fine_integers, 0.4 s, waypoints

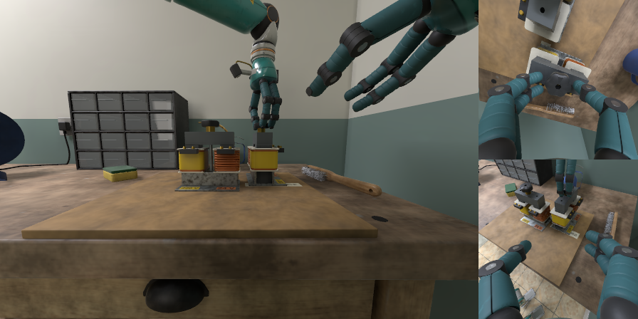R 449 -6 181, 48 67 -56, 81 -58 0, 85, tips 0 -51 145, 12 50 147, -12 51 147. L 597 146 160, -1 1 -100, 76 65 0, 46, tips 0 32 145, 12 -32 146, -12 -31 147. Base. Camera 184 36 116, 92 38 -12, 38 -92 0
44901,-576,18132,-21797,-11259,-11550,8475,0,-5137,14520,1151,5022,14693,-1152,5075,14680,59657,14569,15997,-13080,-28463,-64,4645,0,3208,14526,1151,-3176,14643,-1152,-3117,14651,0,0,0

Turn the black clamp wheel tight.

44896,-601,18175,-21797,-11257,-11558,8481,0,-5152,14520,1151,5069,14660,-1152,5148,14633,59627,14589,16072,-1105,-31308,-103,4166,0,2858,14526,1151,-2826,14643,-1152,-2767,14651,5,-20,2
